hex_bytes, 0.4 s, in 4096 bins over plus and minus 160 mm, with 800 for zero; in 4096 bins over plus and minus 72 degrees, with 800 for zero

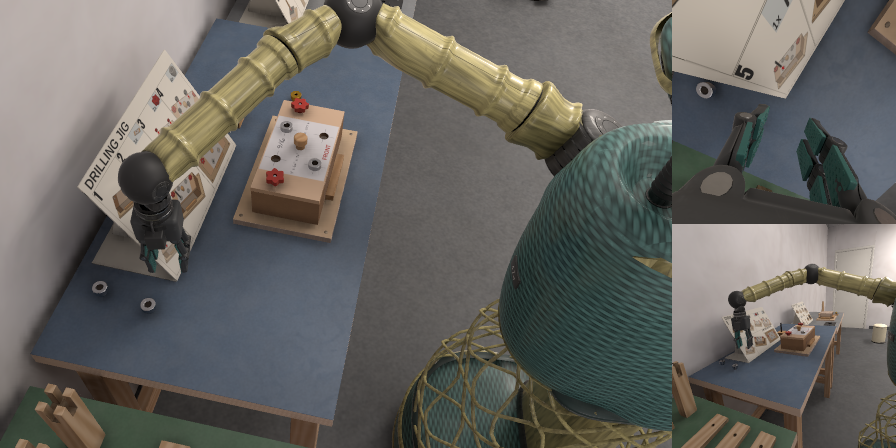R -254 987 661, 1 100 0, 100 -1 4, 48. Base. Camera 1115, 6 79 61, 100 -7 0

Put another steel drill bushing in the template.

6055E1A1B800800800918800800800
